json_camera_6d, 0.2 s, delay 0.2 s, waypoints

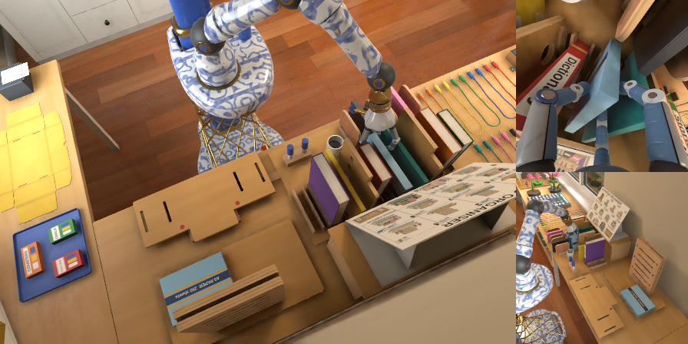R 387 -88 1114, 22 68 70, 92 -39 9, 41, tips 0 -29 146, 24 14 146, -24 14 146. Base. Camera 1129, -9 -42 -90
{"arm": {"position": [0.387, -0.088, 1.114], "rotation": [-0.332, -0.627, 0.705, 0.917, -0.388, 0.088], "gripper": 0.041, "thumb": [0.000, -0.029, 0.146], "index": [0.024, 0.014, 0.146], "middle": [-0.024, 0.014, 0.146]}, "base": [0.000, 0.000, 0.000]}

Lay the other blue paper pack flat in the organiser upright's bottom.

{"arm": {"position": [0.387, -0.088, 1.113], "rotation": [-0.332, -0.627, 0.705, 0.917, -0.388, 0.088], "gripper": 0.000, "thumb": [0.000, -0.008, 0.138], "index": [0.001, -0.001, 0.134], "middle": [-0.001, 0.000, 0.134]}, "base": [0.000, 0.000, 0.000]}
